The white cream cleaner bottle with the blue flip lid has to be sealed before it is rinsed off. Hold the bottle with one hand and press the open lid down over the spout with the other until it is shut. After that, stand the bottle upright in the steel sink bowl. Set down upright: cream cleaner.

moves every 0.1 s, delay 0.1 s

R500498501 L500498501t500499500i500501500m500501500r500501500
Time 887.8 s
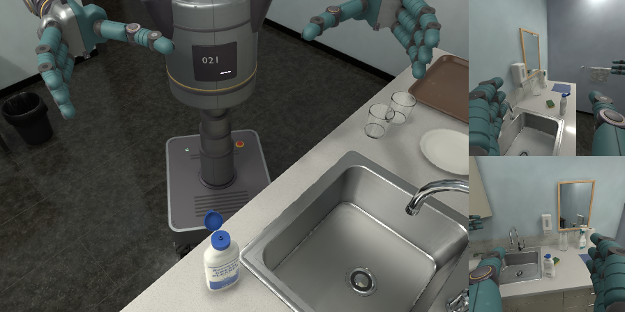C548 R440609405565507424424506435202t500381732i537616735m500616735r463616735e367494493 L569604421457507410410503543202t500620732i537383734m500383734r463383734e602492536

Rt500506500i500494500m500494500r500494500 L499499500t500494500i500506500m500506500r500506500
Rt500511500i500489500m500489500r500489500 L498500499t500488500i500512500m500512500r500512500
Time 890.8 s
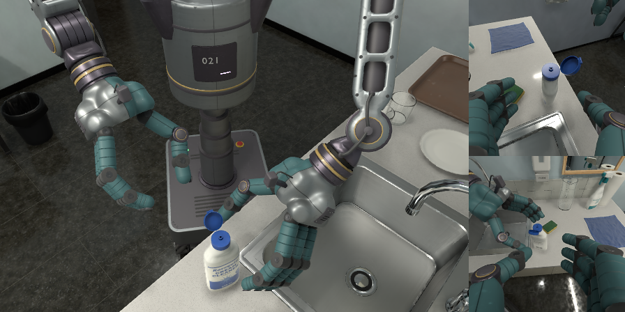C548 R463651364551564442425500434071t500449732i537549734m500549734r463549734e390500467 L505681346435570470458499591152t500592732i537411735m500411735r463411735e564541453

hold
hold
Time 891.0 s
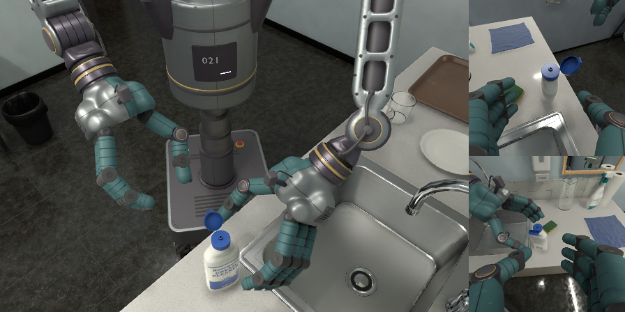C548 R463651364551564442425500434072t500449732i537549735m500549735r463549735e390500467 L505681346435570470458500591152t500592732i537411735m500411735r463411735e565541453

R500498502
hold
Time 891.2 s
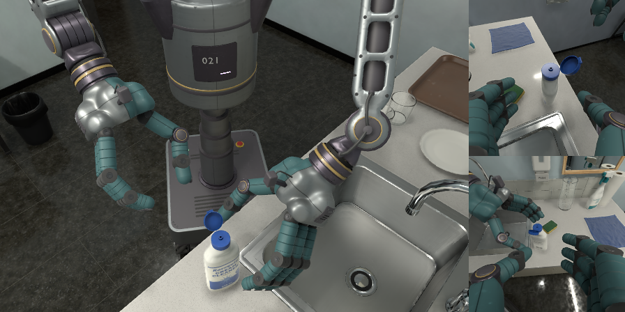C548 R463651364551564442425500434072t500449732i537549735m500549735r463549735e390500467 L505681346435570470458500591152t500592732i537411735m500411735r463411735e565541453

hold
R501496503 L501497502
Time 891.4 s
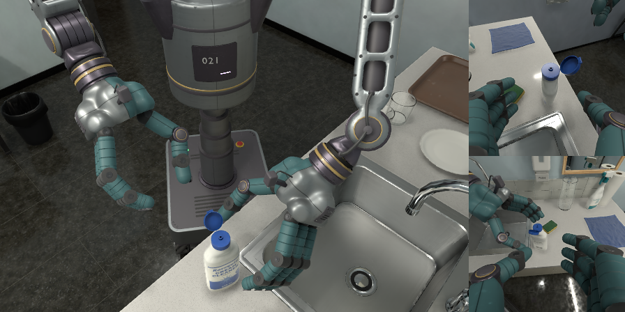C548 R463651364551564442425500434072t500449732i537549735m500549735r463549735e390500467 L505681346435570470458500591152t500592732i537411735m500411735r463411735e565541453

L501496502
hold
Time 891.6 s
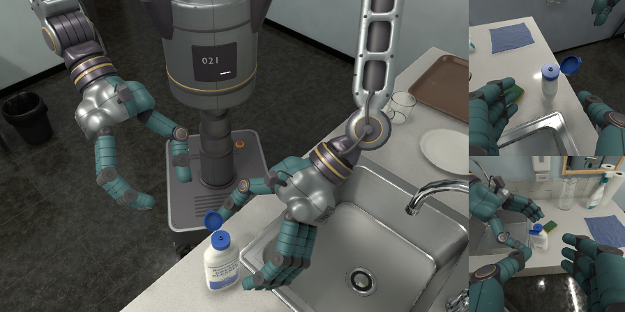C548 R463651365551564442425500434072t500449732i537549735m500549735r463549735e390500467 L505681346435570470458500591152t500592732i537411735m500411735r463411735e565540453

L501498502
hold
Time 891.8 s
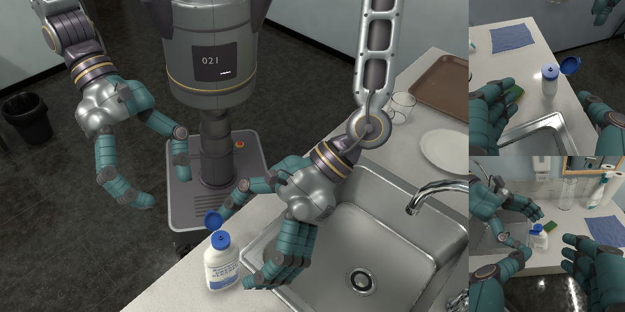C548 R463650365551564442425500434072t500449732i537549735m500549735r463549735e390500467 L506680347435570470458500591152t500592732i537411735m500411735r463411735e565540453

hold
L499499501t500493500i500505500m500505500r500505500
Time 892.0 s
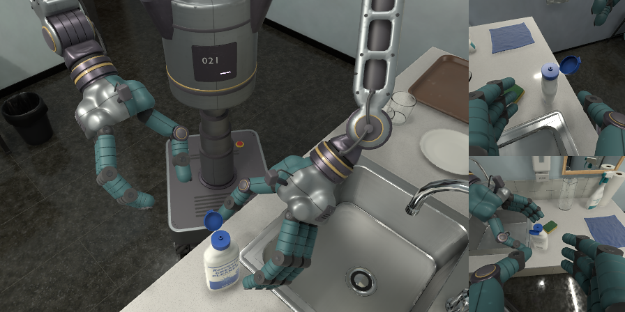C548 R463651365551564442425500434072t500449732i537549735m500549735r463549735e390500467 L506680347435570470458500591152t500592732i537411735m500411735r463411735e565540453

R501499501 L497500501t500488500i500511500m500511500r500511500
R503502500 L493503499t500488500i500512500m500512500r500512500e499510496
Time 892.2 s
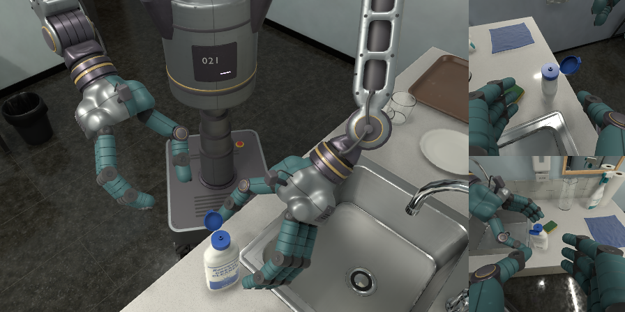C548 R463651365551564442425500434072t500449732i537549735m500549735r463549735e390500467 L505681347435570470458500591146t500588732i537414735m500414735r463414735e565540453

R504505498 L489506497500499500500i500512500m500512500r500512500
R506508495 L486509497t500496500i500512500m500512500r500512500
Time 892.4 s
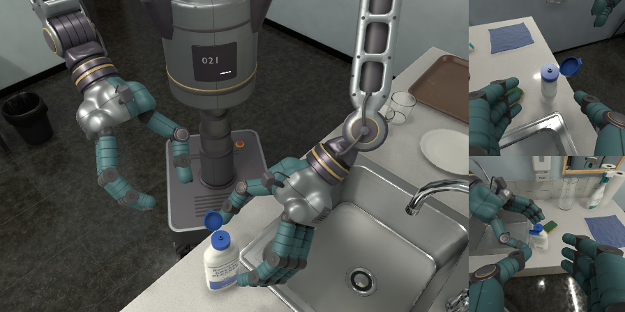C548 R463652364551564442425500434072t500449732i537549735m500549735r463549735e390500467 L503682346435570470457500590130t500581732i537422735m500422735r463422735e565541453

R508510493 L484510497499499500500t500496500i500512500m500512500r500512500
R510513492 L485508496t500494500i500512500m500512500r500512500
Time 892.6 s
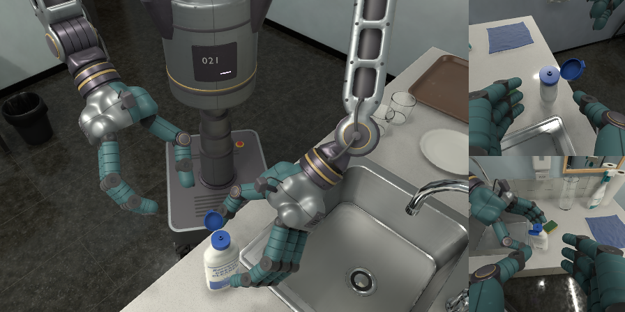C548 R465655362551564443425500434072t500449732i537549735m500549735r463549735e392503463 L499685345435570469457500590119t500579732i537432735m500432735r463432735e563544451

R510513491 L489505497499499500500t500491500i500512500m500512500r500512500
R510515492 L493502499t500490500i500512500m500512500r500512500
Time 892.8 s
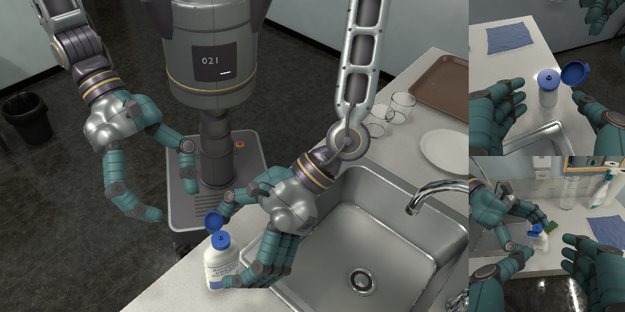C548 R467658360551564443425500434072t500449732i537549735m500549735r463549735e394506459 L496687344435569469456500590107t500574732i537439735m500439735r463439735e561546450

R510514492 L497501501500499500500t500489500i500512500m500512500r500512500
R509513493 Lt500489500i500512500m500512500r500512500
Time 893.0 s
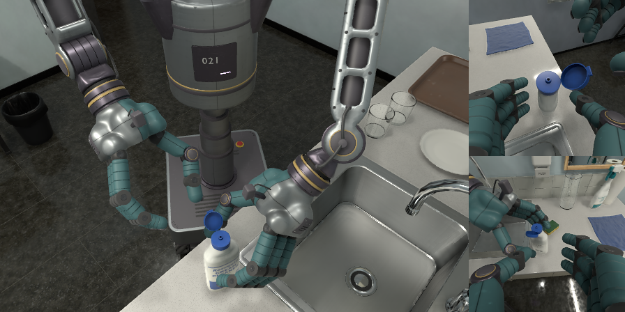C548 R469661358551564443425500434072t500449732i537549735m500549735r463549735e395507457 L496687343435569468456500590097t500570732i537445735m500445735r463445735e561546450

R507510494 Lt500488500i500512500m500512500r500512500
R505506496 Lt500488500i500512500m500512500r500512500
